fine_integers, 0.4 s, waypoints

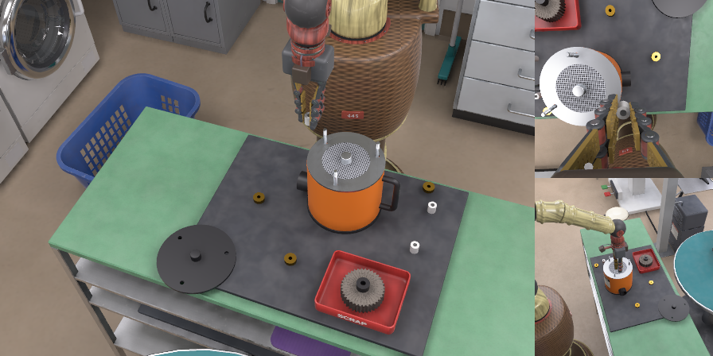R 503 -95 1129, 1 -1 -100, -29 -96 1, 16. Base. Camera 1472 -16 2124, -62 -12 -78, -10 99 -7
50293,-9489,112908,30973,-4604,141,1596,0,0,0

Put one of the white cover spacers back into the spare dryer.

49044,-5996,110349,31084,-4623,44,12,-4,2,1
